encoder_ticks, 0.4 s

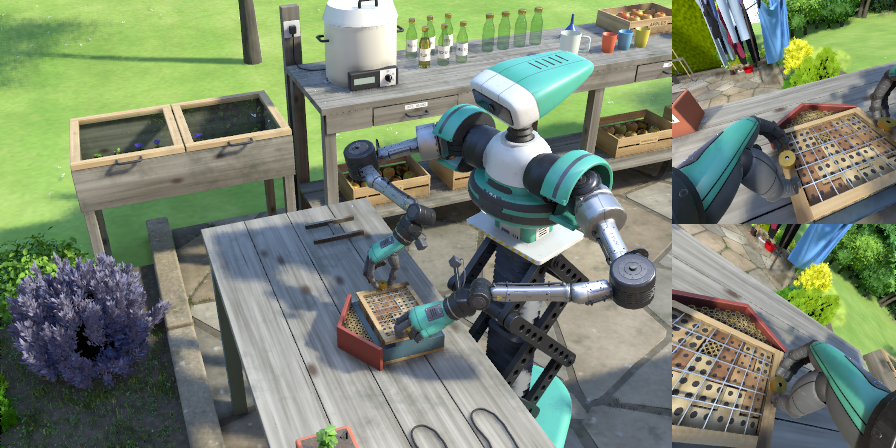R joints 81 38 -91 124 41 -104 112, 425 -90 103, 1 0 -100, 87 -49 1, 23, tips 14 26 125, 24 65 125, 6 64 125, -10 42 56, -22 42 51. L joints 66 65 -80 114 70 -30 43, 481 106 97, -7 -50 -86, -95 29 -9, 52, tips 16 -13 124, 24 -80 126, 7 -80 125, -10 -40 66, -21 -39 59. Torso joints 278. Base. Camera 1414 1174 1263, -48 -71 -52, -82 57 -4
2968,2477,1009,3456,2511,867,3326,23,14,26,125,24,65,125,6,64,125,-10,42,56,-22,42,51,2804,2785,1143,3345,2849,1703,2539,52,16,-13,124,24,-80,126,7,-80,125,-10,-40,66,-21,-39,59,278,0,0,2048

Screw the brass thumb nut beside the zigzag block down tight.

2994,2678,986,3520,2537,1301,2788,35,14,21,124,24,70,125,6,71,125,-10,42,59,-22,40,54,2795,2783,1138,3341,2834,1715,2541,54,8,-11,124,24,-80,126,7,-80,125,-10,-40,66,-21,-39,59,278,0,0,2048
